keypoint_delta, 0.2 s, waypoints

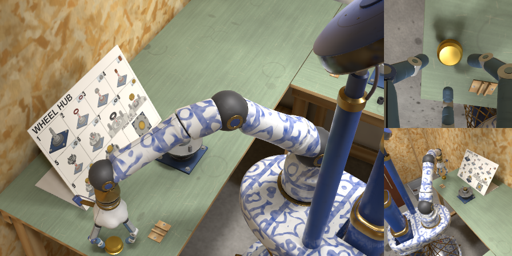R -206 1282 820, -1 100 -1, 75 1 66, 63, tips 0 -40 146, 34 20 146, -34 20 147. Base. Camera 2203, 0 73 69, 100 0 0

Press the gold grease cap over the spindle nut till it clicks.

R500500500496500497503501503t500500499i500499500m500500500
